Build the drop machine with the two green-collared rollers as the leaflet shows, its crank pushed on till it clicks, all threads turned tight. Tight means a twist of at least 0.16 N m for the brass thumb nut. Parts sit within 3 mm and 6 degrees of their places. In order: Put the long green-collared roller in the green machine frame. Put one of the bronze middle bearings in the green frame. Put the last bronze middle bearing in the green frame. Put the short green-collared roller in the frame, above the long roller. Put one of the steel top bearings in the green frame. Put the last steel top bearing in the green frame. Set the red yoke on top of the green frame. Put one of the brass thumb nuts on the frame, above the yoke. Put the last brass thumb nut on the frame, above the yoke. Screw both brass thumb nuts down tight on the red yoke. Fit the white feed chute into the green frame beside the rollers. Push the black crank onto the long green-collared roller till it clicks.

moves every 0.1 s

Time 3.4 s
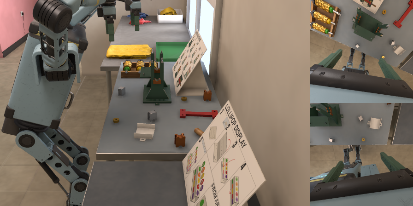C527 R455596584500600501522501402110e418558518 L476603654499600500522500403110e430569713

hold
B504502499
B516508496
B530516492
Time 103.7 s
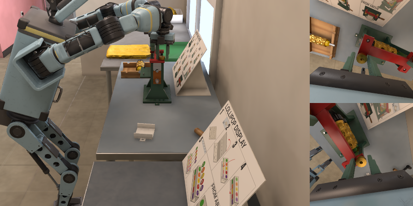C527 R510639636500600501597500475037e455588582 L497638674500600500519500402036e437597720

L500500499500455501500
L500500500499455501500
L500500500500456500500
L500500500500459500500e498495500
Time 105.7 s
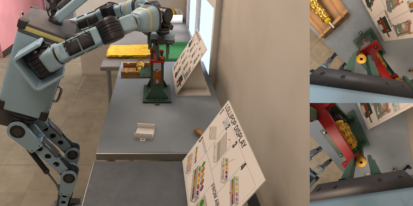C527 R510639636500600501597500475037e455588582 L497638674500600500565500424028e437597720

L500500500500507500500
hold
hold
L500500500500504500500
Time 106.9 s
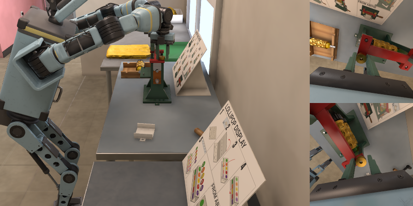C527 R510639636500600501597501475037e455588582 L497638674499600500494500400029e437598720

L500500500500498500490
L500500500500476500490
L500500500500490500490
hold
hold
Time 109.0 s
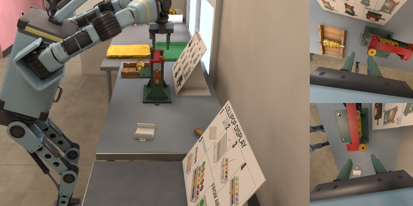C527 R508623629500600501597500522063e452583579 L496624687500600500499500400038e434593725

R488487466500456500540 L495495553
R488495465500456500534 L495499550
R488502466500455500500 L496502539
R488506468500455500500 L497503526
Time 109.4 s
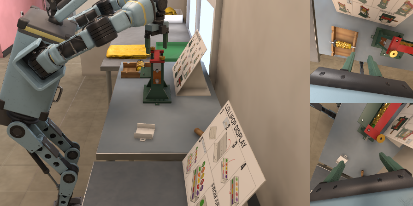C527 R503622614500600501562499579104e450584562 L493624706501600500499500400038e429593741

R489511469500455500500e491508467 L498502512
R490513470500456500500 Le498498502
R490515472500456500500 L500500500
R490516473500455500500
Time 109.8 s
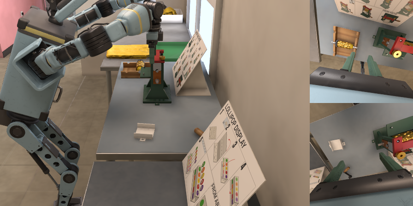C527 R498627601500600501498499600104e446589548 L493624708500600500499500400038e428593743

R491518474500455500500
R492519476500455500500
R492520476499456501500
R492520477499456501500e489514479
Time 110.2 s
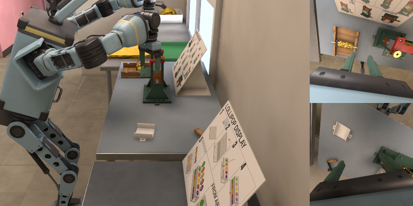C527 R495636590500600500436500577104e443597537 L493624708500600500499500400038e428593743

R492521477500455500500e488514479
R492522478500455500500e488515480
R493523478500455500500e487515481
R493524478500455500500
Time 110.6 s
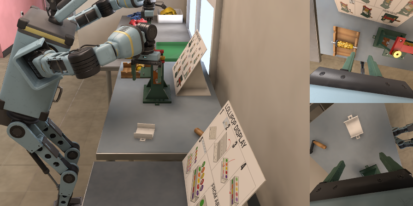C527 R492646579501600500402500518104e437603528 L493624708500600500499500400038e428593743

R492525478500456501500
R493525479500456501500
R493527479500455501500
R493529478500455500500e484513485
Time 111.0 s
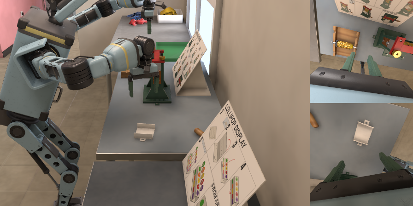C527 R489658570500600500412500452104e432611520 L493624708500600500499500400038e428593743

R492531478500455500500
R492532478500455500500
R492535477500456501500
R493535478500459501500
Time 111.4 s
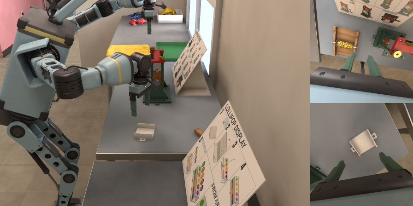C527 R485672560500600500461500408104e425617514 L493624708500600500499500400038e428593743

R495530484500469500500
R497521491500481500500
R498510496500491500500
R499503499500497500500
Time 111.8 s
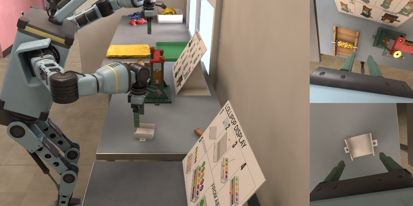C527 R484680556500600500486500401104e421621512 L493624708500600500499500400038e428593743

hold
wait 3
R500499500
hold
hold
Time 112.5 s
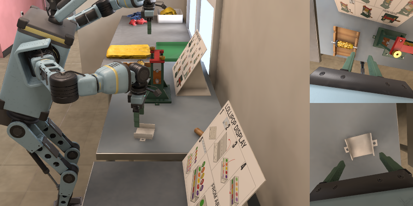C527 R484680556500600500486500401104e421621512 L493624708500600500499500400038e428593743

hold
R501507498
R501515497
R501523498
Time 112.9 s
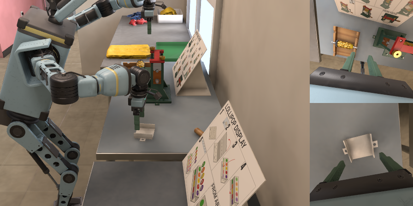C527 R484684555500600500486500401104e421622512 L493624708500600500499500400038e428593743

R501526499501500499500e502503501
R501522500
R501514500500499500479
R500508500
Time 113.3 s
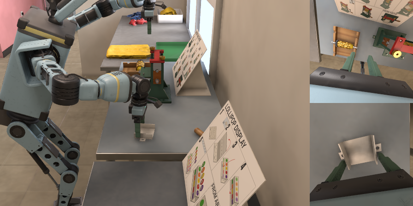C527 R485693555500600500487500401090e422623512 L493624708500600500499500400038e428593743

R500504500500500500500
hold
hold
R500492501500500500496
R500481504
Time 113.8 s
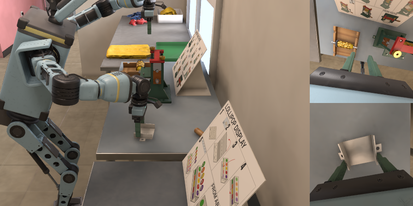C527 R485692555500600500487500401086e422623512 L493624708500600500499500400038e428593743

R500470515500499499500
R499465528500498500500
R499466538500498500500
R498470543500498500500e522487515
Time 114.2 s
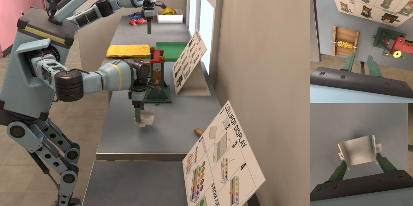C527 R484678566500600501489501401086e426619515 L493624708500600500499500400038e428593743

R496474545500497500500e522484517
R493475545500497500500
R491475545500497500500
R488477544
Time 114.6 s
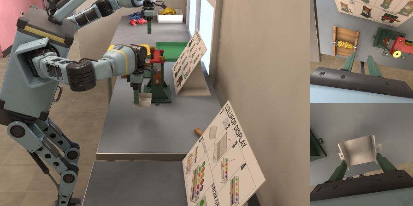C527 R481667586500600500493500400086e436613523 L493624708500600500499500400038e428593743

R487475544500498500500
R486476544500497500500e520483524
R487477545500497500500e520482529
R489479546500498500500e520483531
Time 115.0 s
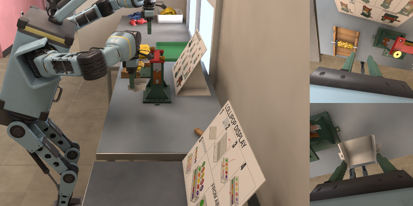C527 R474657606500600500497500400086e445606535 L493624708500600500499500400038e428593743

R494483548500498500500e521485536
R499488550500498500500e521486541
R504492551e520488545
R507495551
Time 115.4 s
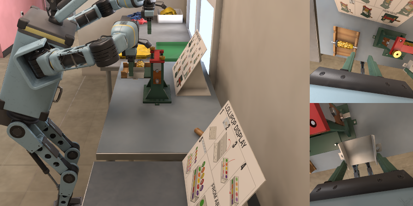C527 R473651628499600499499499400086e453600553 L493624708500600500499500400038e428593743

R510499551
R512502549
R513502545
R512504538
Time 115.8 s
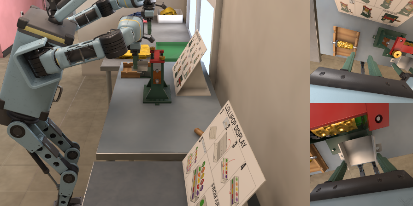C527 R477651649499600499499499400086e459600575 L493624708500600500499500400038e428593743

R510506523
R508507509
R505504502
hold
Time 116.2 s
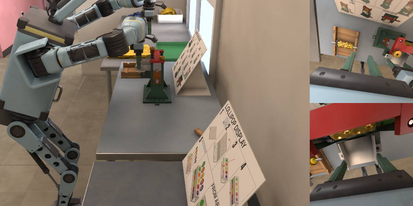C527 R480654656499600500499500400086e460602582 L493624708500600500499500400038e428593743

hold
hold
R501502500500499499500
R503505500
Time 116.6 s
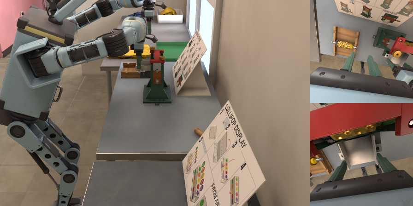C527 R480654656500600500500500400086e460602582 L493624708500600500499500400038e428593743

R502506500
R500505501
R500505500
R500507501
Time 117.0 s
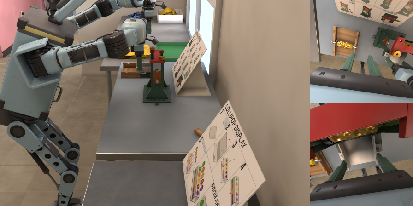C527 R481657656500600500500500400086e460603581 L493624708500600500499500400038e428593743

R500508501e500500500
R500506501
R500503501
hold
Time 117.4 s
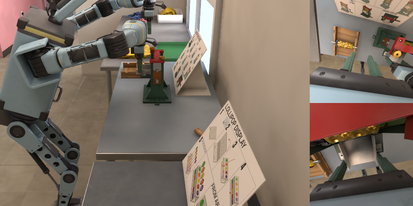C527 R481659656500600500500500400086e460603581 L493624708500600500499500400038e428593743

hold
R500502502500500500510
R500501502
hold
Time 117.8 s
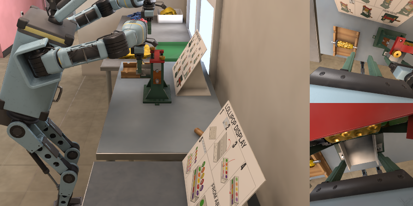C527 R481659656500600500500500400096e460603582 L493624708500600500499500400038e428593743

R499498500
R495491499
R491483498500502500460
R488475495500511500460
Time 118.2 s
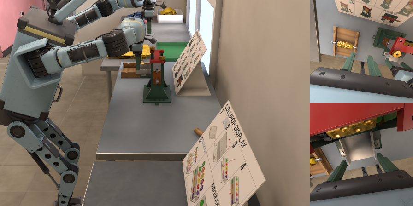C527 R478654656500600500496500400083e460601581 L493624708500600500499500400038e428593743

R488471489500521500460
R492472475500531500466
R498478462500539500500
R504487456500542500500e487488461
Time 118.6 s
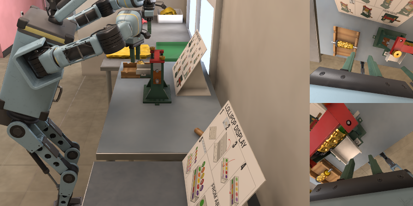C527 R476643643500600500448500414042e457594571 L493624708500600500499500400038e428593743

R507495456500543500500e487492464
R510500459500543500500e488497467
R512503462500543500500e489499471
R513505463500543500500e489501473
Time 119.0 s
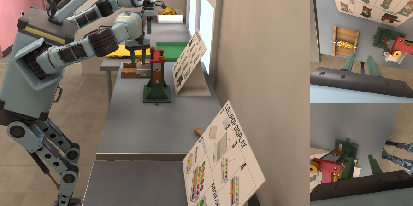C527 R481643625500600500407500464042e452592556 L493624708500600500499500400038e428593743

R513508464500543500500e489502475
R513509465500543499500
R514508466500543499500
R514510467500543500500
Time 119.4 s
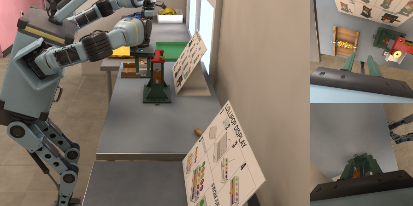C527 R488647610500600500404500529042e447594545 L493624708500600500499500400038e428593743

R515511467500543500500
R516512467500543500500e491503485
R515512468500543500500
R515512468499543499500
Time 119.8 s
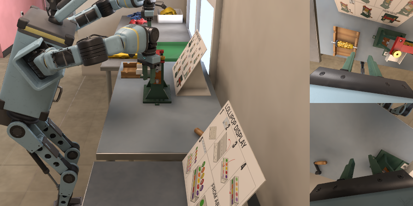C527 R495652596500600500443500582042e444596538 L493624708500600500499500400038e428593743

R516514468499542499500
R517515468500542500500
R517515468500543500500e496505493
R518516467500543499500e496503494
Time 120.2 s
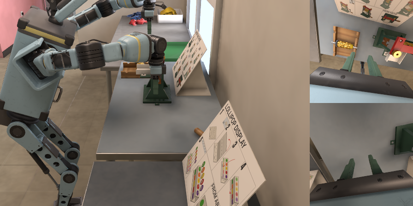C527 R503659581500600500505500600042e442599534 L493624708500600500499500400038e428593743

R518516466500543499500
R519518465500543500500
R521520464500542500500
R522521463500540500500
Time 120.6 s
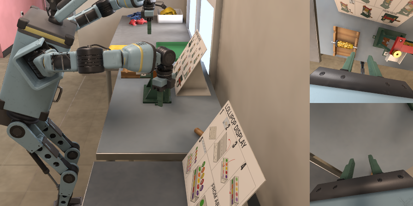C527 R512667566500600501564500577042e442603533 L493624708500600500499500400038e428593743

R521520464500537500500
R516516473499528500500
R511511483499517499500
R506506492500508499500
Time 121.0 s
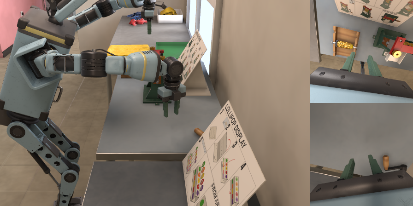C527 R519674555500600500588500548042e445608534 L493624708500600500499500400038e428593743

hold
hold
hold
B501500500
B508499500
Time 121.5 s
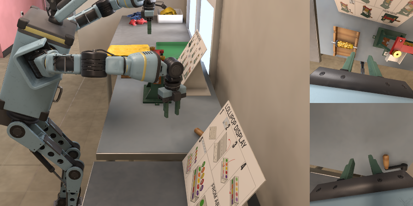C527 R519674555500600500588499547042e445608534 L493624708500600500499500400038e428593743

B522496500
B536494500
R505504500 B548492500
B554491500
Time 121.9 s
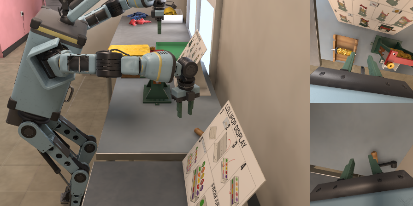C527 R536674555501600500588499548042e459608534 L511624708500600500499500400038e443593743

B554491500
B549491499
B541493499
B528495500
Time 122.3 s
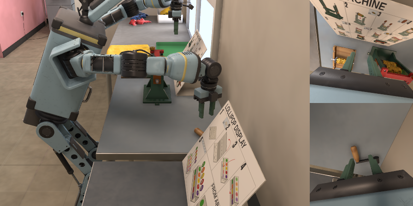C527 R558675555500600500588500547042e481608534 L532624708500600500499500400038e465593743

B512498500
hold
hold
hold
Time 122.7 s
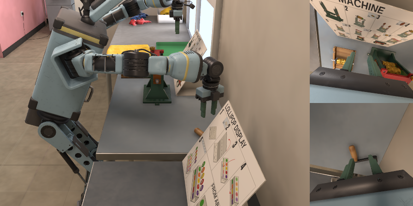C527 R558673555501600500588499547042e484608534 L532623708501600500499500400038e468593743

hold
hold
hold
hold
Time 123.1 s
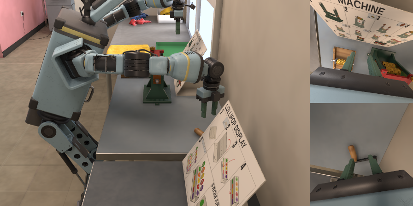C527 R558674555500600500588499547042e484608534 L533624708500600500499500400038e468593743

hold
hold
R511501495496500498500
R522502489491500496500
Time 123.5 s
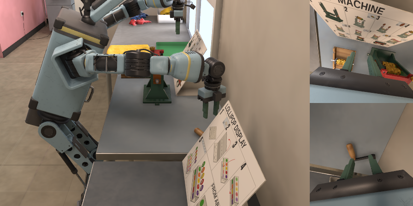C527 R562674553503600496588499547042e485608535 L533624708500600500499500400038e468593743

R533507484486500493500
R538511481482500491500
R528515485485500493500
R515516492490500495500e507513509
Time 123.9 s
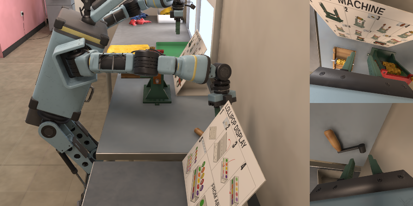C527 R575680547513596475588500548042e493611546 L533624708500600500499500400038e468593743

R506510496
hold
R500500500
hold
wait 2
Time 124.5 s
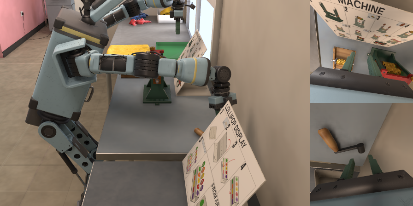C527 R576681547514595473588500548042e493613546 L533624708500600500499500400038e468593743

R502507499499499500500
R504516499
R503524499499499500500
R502527500
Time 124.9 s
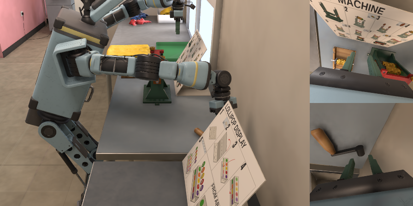C527 R577688546515595472587501549042e494617548 L533624708500600500499500400038e468593743

R502523500499500499500
R501515500499500499475
R500508500500500500500
R500504500
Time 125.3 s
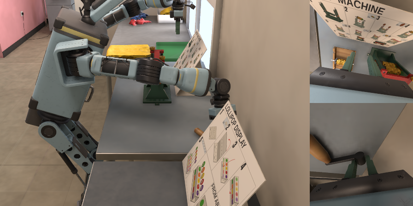C527 R577695546515595471587501549026e495621549 L533624708500600500499500400038e468593743

hold
hold
R499492501500498501500
R497481503501494503500
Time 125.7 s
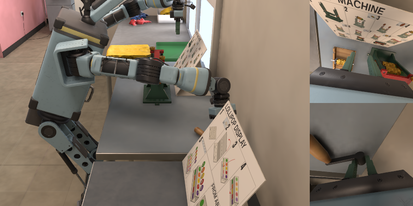C527 R577693547515595472586501551026e495620549 L533624708500600500499500400038e468593743

R489468510502486506500
R479464519503478510500
R473468526504473512500
R470476529505471512500
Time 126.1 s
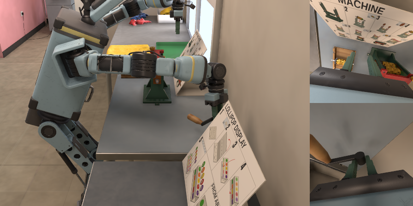C527 R567679555510598480563509577026e491612542 L533624708500600500499500400038e468593743

R470482529505470511500
R470486528506469511500e489489488
R471489528506469510500
R472490527506469509500
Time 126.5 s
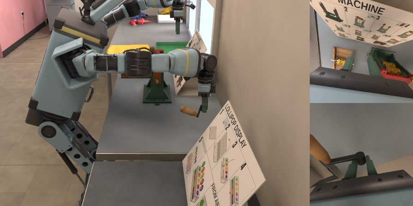C527 R554673567503600491520508598026e486607536 L533624708500600500499500400038e468593743

R473493526507469508500
R473495526508470507500
R473495526509470506500
R472495527509470505500
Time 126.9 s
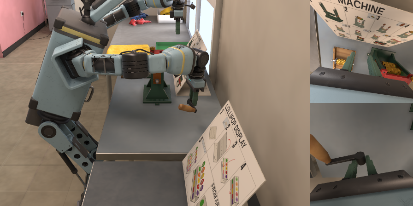C527 R542671578495600503473496596026e483608532 L533624708500600500499500400038e468593743

R472495528509470504500e496501494
R472495528509470503500e497501495
R471496528510470502500e497502495
R471496528511470501500e496502495
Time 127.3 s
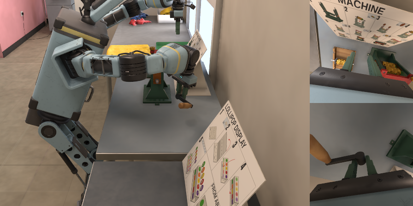C527 R529669591487598514433481572026e481609530 L533624708500600500499500400038e468593743

R470495529512470500500e497502496
R469495531512471499500
R467495533512471499500
R466495534512471498500
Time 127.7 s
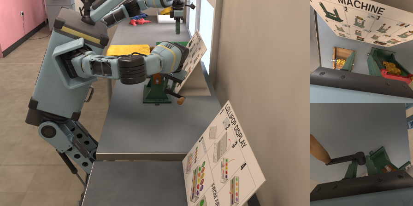C527 R514667604480595524409473531026e480610528 L533624708500600500499500400038e468593743

R467496533512474497500
R471497530511479497500
R481501523507486498500
R491503515503493499500e505500505
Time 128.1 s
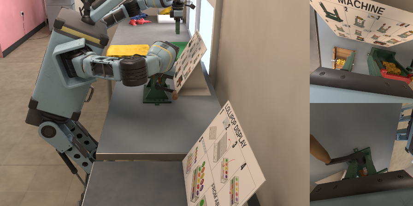C527 R503666616475592531403474500026e482612530 L533624708500600500499500400038e468593743

R497502507e503497504
hold
R500500499
hold
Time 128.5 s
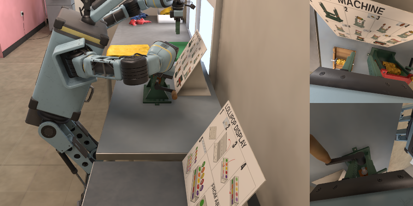C527 R503667617475592531404474500026e482612530 L533624708500600500499500400038e468593743

hold
hold
R501499504500500496500
R501499508500501492500
R502498511500501489500
